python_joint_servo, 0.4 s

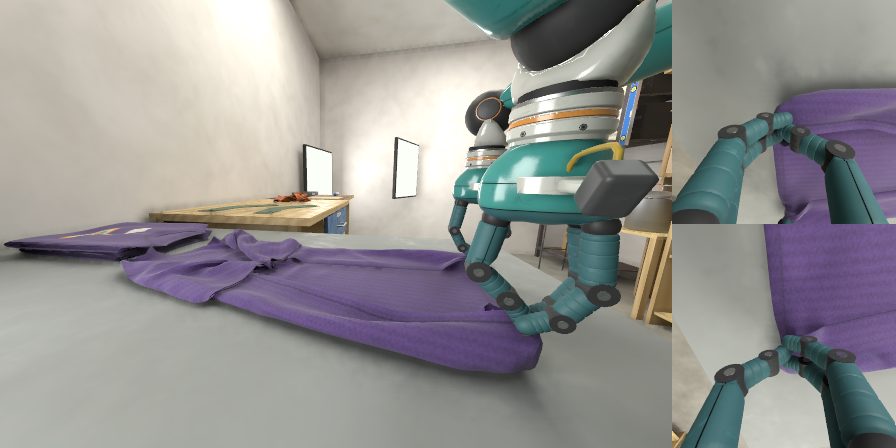R joints 90 111 -77 113 101 -72 -18, 408 -456 48, 0 0 -100, 75 66 0, 0, tips 0 -1 141, 12 6 144, -12 4 144. L joints 146 -8 -93 73 -64 67 141, 261 -280 52, 2 -3 -100, 80 60 0, 0, tips 0 2 141, 12 1 142, -12 -8 145. Torso joints 387. Base. Head -28 10. Camera 178 -44 168, 87 -46 -17, -47 -88 0
right.servo_j([1.573, 1.934, -1.343, 1.974, 1.771, -1.257, -0.306])
right.gripper.move(0.000)
right.move_thumb(0.000, -0.001, 0.141)
right.move_index(0.012, 0.006, 0.144)
right.move_middle(-0.012, 0.004, 0.144)
left.servo_j([2.540, -0.145, -1.618, 1.269, -1.119, 1.175, 2.466])
left.gripper.move(0.000)
left.move_thumb(0.000, 0.002, 0.141)
left.move_index(0.012, 0.001, 0.142)
left.move_middle(-0.012, -0.008, 0.145)
torso.move(0.387)
base.move(0.000, 0.000, 0.000)
head.move(-0.489, 0.176)

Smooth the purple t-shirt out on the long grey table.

right.servo_j([1.573, 1.934, -1.342, 1.981, 1.776, -1.261, -0.302])
right.move_thumb(0.000, 0.020, 0.126)
right.move_index(0.012, -0.014, 0.133)
right.move_middle(-0.012, -0.015, 0.133)
left.servo_j([2.544, -0.150, -1.619, 1.264, -1.124, 1.172, 2.467])
left.move_thumb(0.000, -0.019, 0.126)
left.move_index(0.012, 0.014, 0.134)
left.move_middle(-0.012, 0.015, 0.133)
head.move(-0.487, 0.176)
